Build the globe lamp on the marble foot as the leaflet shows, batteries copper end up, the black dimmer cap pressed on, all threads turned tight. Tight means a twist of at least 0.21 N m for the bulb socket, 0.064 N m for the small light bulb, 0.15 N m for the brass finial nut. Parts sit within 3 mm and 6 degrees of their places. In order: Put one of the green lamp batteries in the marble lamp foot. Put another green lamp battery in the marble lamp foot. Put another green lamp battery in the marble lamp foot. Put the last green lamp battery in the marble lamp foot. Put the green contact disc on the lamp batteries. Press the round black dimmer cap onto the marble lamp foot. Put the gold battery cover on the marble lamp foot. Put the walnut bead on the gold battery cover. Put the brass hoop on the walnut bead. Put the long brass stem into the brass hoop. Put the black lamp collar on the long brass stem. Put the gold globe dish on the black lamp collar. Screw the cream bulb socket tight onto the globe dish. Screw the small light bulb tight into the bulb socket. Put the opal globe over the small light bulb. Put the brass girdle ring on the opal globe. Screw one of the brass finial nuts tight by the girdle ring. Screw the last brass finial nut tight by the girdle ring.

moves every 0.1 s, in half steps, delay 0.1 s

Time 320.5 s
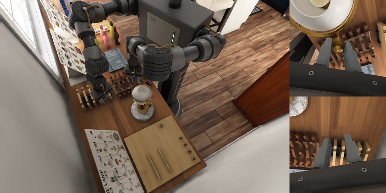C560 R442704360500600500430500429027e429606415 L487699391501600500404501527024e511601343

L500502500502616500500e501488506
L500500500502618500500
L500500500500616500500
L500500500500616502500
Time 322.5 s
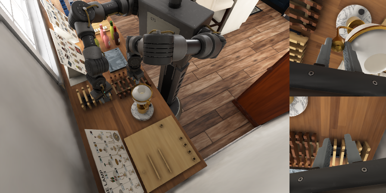C560 R442704361500600500430500429027e429606415 L487699391500600500557500418024e511591349

hold
hold
L500500500500500500510
L500500500500500500506
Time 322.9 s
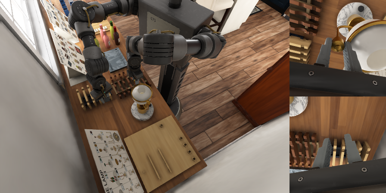C560 R442704360500600500430500429027e429606415 L487699391500600500551500414024e511591349

hold
hold
L500500502500496500500
L500500502500478500500
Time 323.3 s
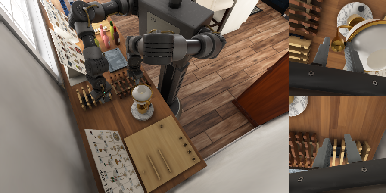C560 R442704360500600500430500429027e429606415 L487699391500600500551500414030e511591349

L500500500500454500500
L500498500500422500500e501504496
L500498500500398500500
L500500500500388500500
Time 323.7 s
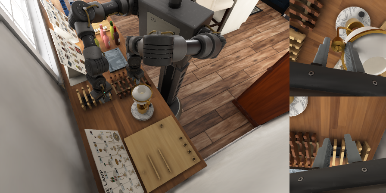C560 R442704360500600500430500429027e429606415 L487699391500600500574500433030e511592348

L500500500500386500500e500510492
L500500500500384500500
L500500500500382500500
L500500500500384500500e501508494
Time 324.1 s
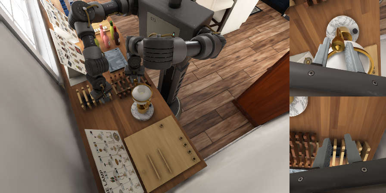C560 R442704360500600500430500429027e429606415 L487699391500600500600500505030e511594347

L500500500498384500500
L500500502500384500500
L502500501500384500500
L502500500500382500500e501508496
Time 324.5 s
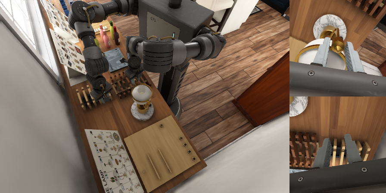C560 R442704360500600500430500429027e429606415 L487699391500600500567500575030e511596346

L500500500500384500500
L500498500500384500500
L500498500500384498500
L500500500500384498500
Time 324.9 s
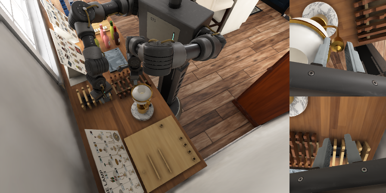C560 R442704360500600500430500429027e429606415 L487699391500600501492499600030e511598344

L500502500500384498500e498508499
L500500500498384500500
L500498500498384500500
L500500502500382500500
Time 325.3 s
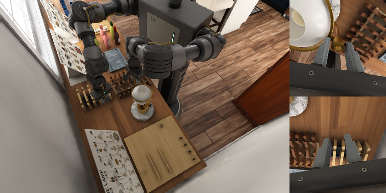C560 R442704360500600500430500429027e429606415 L487699391501600500423500564030e511600343

L500500500500384500500
L500500500500384500500e500508498
L500500500500384500500
L500500500500384500500
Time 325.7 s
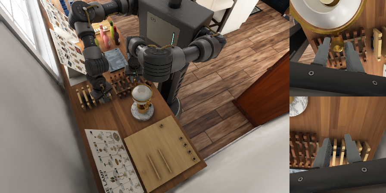C560 R442704360500600500430500429027e429606415 L487699391500600500401500489030e511602342

L500500500500384498500
L502500500500384498500e498504500
L500500502500388500500
L500498502500406500500
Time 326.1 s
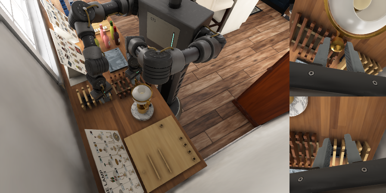C560 R442704360500600500430500429027e429606415 L487699391501600500438501421030e511604341

L500500502500430500500
L502500500500460500500
hold
L500500500
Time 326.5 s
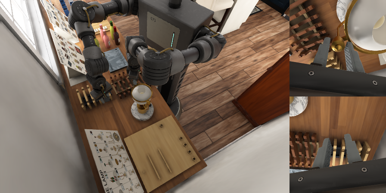C560 R442704360500600500430500429027e429606415 L487699391500600500485500401030e511605341

L500500500500500500470
hold
hold
hold
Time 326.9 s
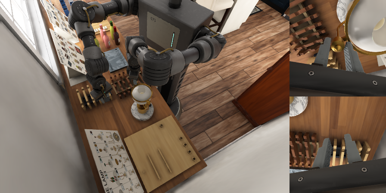C560 R442704360500600500430500429027e429606415 L487699391500600500486500401028e511605341

L500500500500504500500
L500500500500524500500
L500500500500548500500
L500500500500578500500
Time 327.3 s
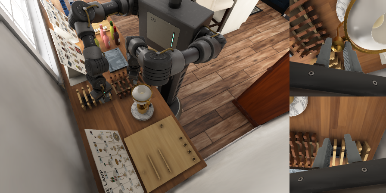C560 R442704360500600500430500429027e429606415 L487699391500600500476500403024e511605340

L500500500500602500500e499488506
L500500500500614500500
L500500500500616500500
L500500500500618500500
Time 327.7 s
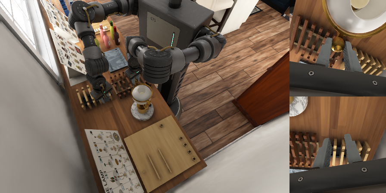C560 R442704361500600500430500429027e429606415 L487699391501600500420501440024e511604341

L500500500500618500500e501486504
L500500500500618500500
L500500500500618500500
L500500500500618500500
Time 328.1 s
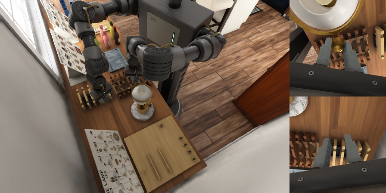C560 R442704361500600500430500429027e429606415 L487699391501600500401501516024e511602342

L500500500502618500500e501486506
L500500500502618500500
L500500500500618502500
L500500500500618502500
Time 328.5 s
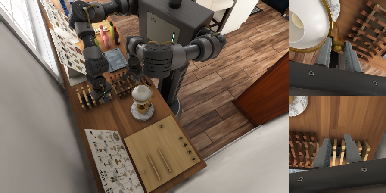C560 R442704361500600500430500429027e429606415 L487699391501600500443500582024e511599344

L500500500500616500500e501488506
L500500500502616500500
L500500500502618500500
L500500500502616500500e501488506
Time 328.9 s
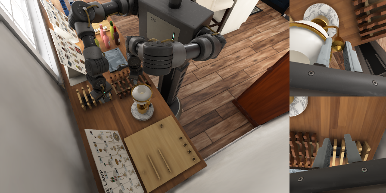C560 R442704361500600500430500429027e429606415 L487699391500600500521500598024e511598345

L500500500500616500500
L500500500500616500500
L500500500502616500500
L500500500502618500500e501488506
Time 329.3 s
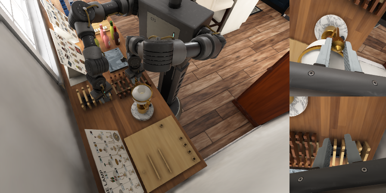C560 R442704361500600500430500429027e429606415 L487699391500600500585500553024e511595346

L500500500502618500500
L500500500500618500500
L500500502500616500500
L500500500500618500500e500488510
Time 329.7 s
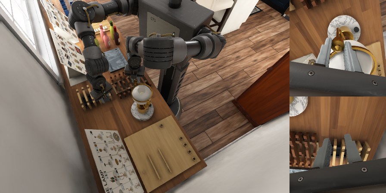C560 R442704361500600500430500429027e429606415 L487699391500600500597500476024e511593347

L500500500500614500500
L500500500500594500500
L500500500500570500500
L500500500500540500500
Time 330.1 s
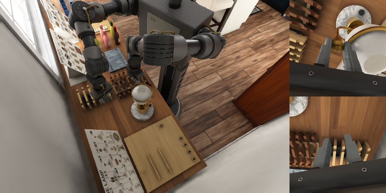C560 R442704361500600500430500429027e429606415 L487699391500600500558500419024e511591349

hold
hold
hold
L500500500500500500510
L500500500500500500506
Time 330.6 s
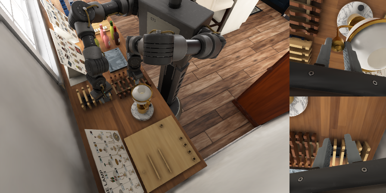C560 R442704360500600500430500429027e429606415 L487699391500600500548500412024e511591349

hold
hold
L500500502500488500500
L500500502500468500500
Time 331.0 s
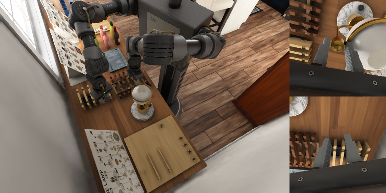C560 R442704360500600500430500429027e429606415 L487699391500600500548500412030e511591349

L500500500500438500500e500502498
L500498500500410500500
L500498500500390500500
L500500500500384500500
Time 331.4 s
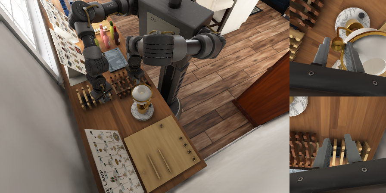C560 R442704360500600500430500429027e429606415 L487699391500600500577500437030e511592348

L500500500500382500500e501508494
L500500500500382500500
L500500500500382500500
L500500500500382500500
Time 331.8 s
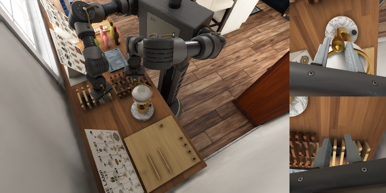C560 R442704360500600500430500429027e429606415 L487699391500600500599500512030e511594347

L502500500500382500500e499508496
L500500502500384500500
L500500500500384500500
L500500500500384498500
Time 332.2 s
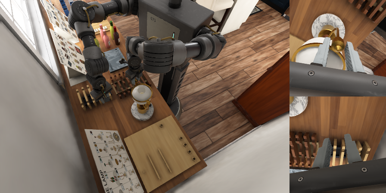C560 R442704360500600500430500429027e429606415 L487699391500600500560499580030e511596345

L500500500500382498500
L500500500498384500500e498506500
L500500502498384500500
L502500501500382500500
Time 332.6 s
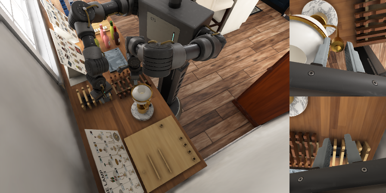C560 R442704360500600500430500429027e429606415 L487699391500600500485500599030e511599344

L502500501500382500500
L500500500500382500500e499508496
L500500498500384498500
L500500498500384498500
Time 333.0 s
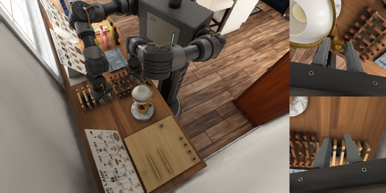C560 R442704360500600500430500429027e429606415 L487699391500600500418500557030e511601343

L500500500500382500500
L500500502498384500500e499506496
L500500500500384500500
L500500500500384500500
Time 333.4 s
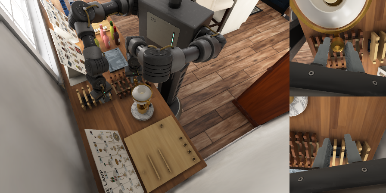C560 R442704360500600500430500429027e429606415 L487699391500600500402500480030e511603342

L500500500500382500500
L500500500500382498500e498504500
L500498502500396498500
L500498502500418500500
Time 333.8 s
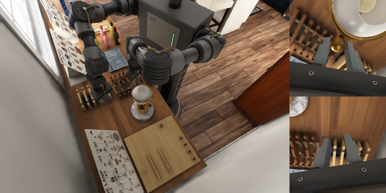C560 R442704360500600500430500429027e429606415 L487699391500600500447500415030e511605341

L500500502500446500500
L501500498500474500500
hold
L500500500
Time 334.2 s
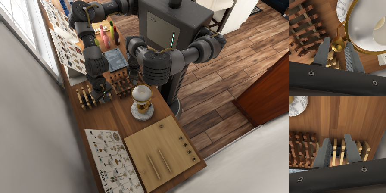C560 R442704361500600500430500429027e429606415 L487699391500600500485500401030e511605341

L500500502500500500470
L500500502
hold
hold
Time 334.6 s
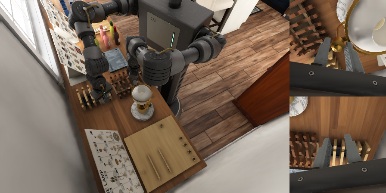C560 R442704360500600500430500429027e429606415 L487699391500600500486500401029e511605341

hold
hold
L500500500500512500500
L500500500500534500500
L500500500500564500500
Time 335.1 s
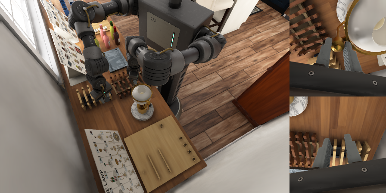C560 R442704360500600500430500429027e429606415 L487699391500600500485500401024e511605341

L500500500500592500500
L500500500500608500500e499488506
L500500500500614500500
L500500500500616502500
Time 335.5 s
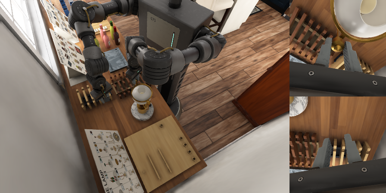C560 R442704360500600500430500429027e429606415 L487699391501600500433500425024e511604341

L500500500500618502500
L500500500500618500500e501488504
L500500500500618500500
L500500500500618500500
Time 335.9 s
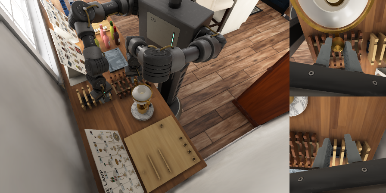C560 R442704360500600500430500429027e429606415 L487699391500600500400500496024e511602342

L500500500500618500500e500486508
L500500500500618500500
L500500500500618500500
L500500500500618500500
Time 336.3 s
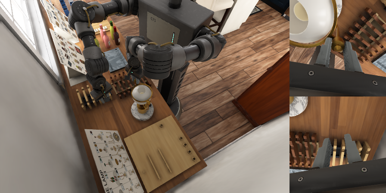C560 R442704360500600500430500429027e429606415 L487699391501600500428500569024e511600343

L500500500500616500500e501486506
L500500500502616500500
L500500500502616500500
L500500500502618500500e501488506
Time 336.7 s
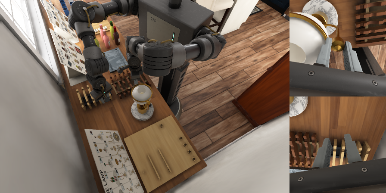C560 R442704360500600500430500429027e429606415 L487699391501600500500500600024e511598345

L500500500502616501500
L500500500502618501500
L500500500500616500500
L500500500500618500500e498488511
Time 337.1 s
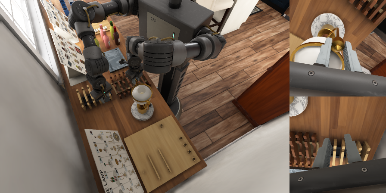C560 R442704360500600500430500429027e429606415 L487699391500600500565500576024e511596345

L500500500500616500500
L500500500500618500500
L500500500500618500500
L500500500500618500500e500488508
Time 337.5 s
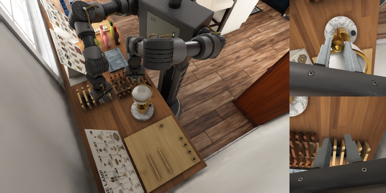C560 R442704361500600500430500429027e429606415 L487699391500600500600500496024e511594347

L500500502500618500500
L500500500500604500500
L500500500500584500500
L500500500500556500500e501492504
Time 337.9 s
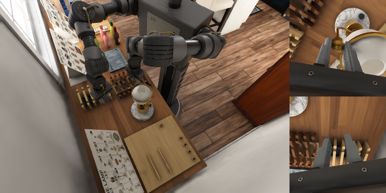C560 R442704360500600500430500429027e429606415 L487699391500600500568500427024e511592348

hold
hold
hold
L500500500500500500510
L500500500500500500506
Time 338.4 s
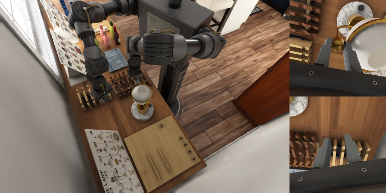C560 R442704360500600500430500429027e429606415 L487699391500600500548500412024e511591349

hold
hold
L500500502500496500500
L500500502500478500500
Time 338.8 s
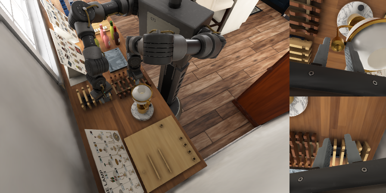C560 R442704360500600500430500429027e429606415 L487699391500600500548500412030e511591349

L500500502500454500500
L500500500500422500500
L500500500500400500500e501506494
L500500500500386500500
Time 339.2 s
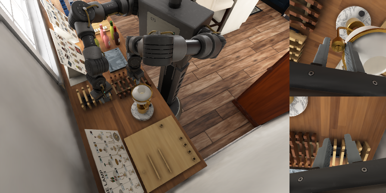C560 R442704361500600500430500429027e429606415 L487699391500600500571500430030e511592348

L500500500500384500500
L500500500500382500500
L500500500500382500500e501508494
L500500500500384500500
